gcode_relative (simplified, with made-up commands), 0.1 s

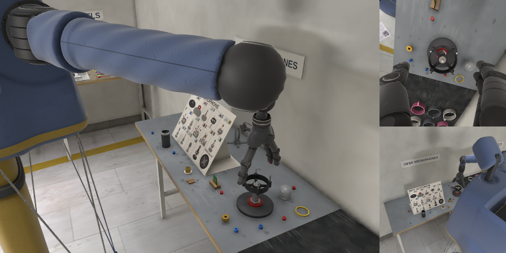R 637 -504 173, 2 -1 -100, 100 8 2, 152, tips 0 -90 177, 15 89 179, -15 89 178. Base. Camera -54 -1106 797, 49 74 -45, 82 -57 -3

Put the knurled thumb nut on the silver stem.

G91 G1 X-0.4 Y0.2 Z1.2 A0.0 B0.0 C0.8 S152.3
M100 (thumb) 0.0 2.9 -0.3
M100 (index) 0.0 -3.5 0.3
M100 (middle) 0.0 -3.8 0.5
